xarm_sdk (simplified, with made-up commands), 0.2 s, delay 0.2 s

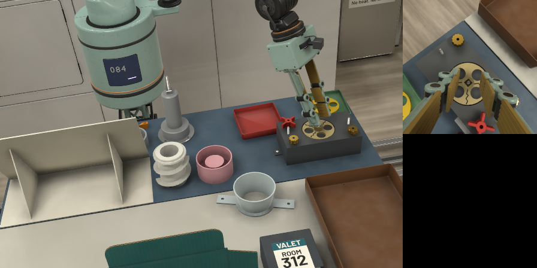R 675 560 122, 30 26 -92, 66 -75 1, 40. Camera 1817 169 1037, -78 4 -63, 13 99 -10
arm.set_servo_cartesian([675.4, 559.6, 122.4, 179.7, -23.7, 41.6])
arm.set_gripper_position(192)

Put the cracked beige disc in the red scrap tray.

arm.set_servo_cartesian([674.8, 561.3, 95.6, 180.0, -23.8, 41.0])
arm.set_gripper_position(66)
